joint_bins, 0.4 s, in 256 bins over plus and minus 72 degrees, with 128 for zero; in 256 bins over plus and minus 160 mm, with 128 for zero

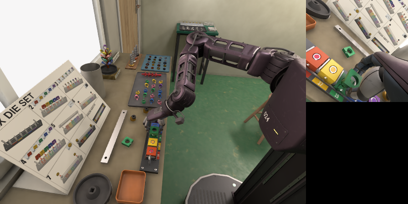R joints 94 37 -116 122 40 -71 101, 475 -80 56, 0 0 -100, 100 -1 0, 32, tips 13 17 105, 20 61 106, 5 61 105, -8 34 50, -18 33 45. Torso joints 601. Camera 444 370 568, 7 -77 -63, -99 -12 3

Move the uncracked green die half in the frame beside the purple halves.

133 148 123 132 127 139 115 53 128 128 128 128 128 128 128 128 128 128 129 125 128 129 127 129
